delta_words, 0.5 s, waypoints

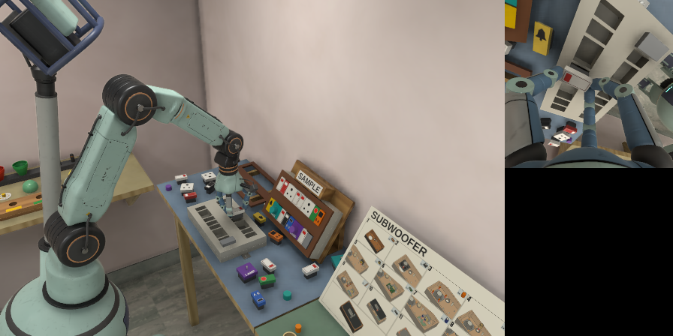R -90 853 1168, 0 100 -1, -88 -1 -48, 31, tips 0 -50 147, 8 6 146, -8 6 146. Base. Camera 1735, -1 51 86, 100 2 0

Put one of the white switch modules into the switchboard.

R left 1 down 10 away 1 tipaway 0 close 15t500516498i493492495m507492494 B500500500
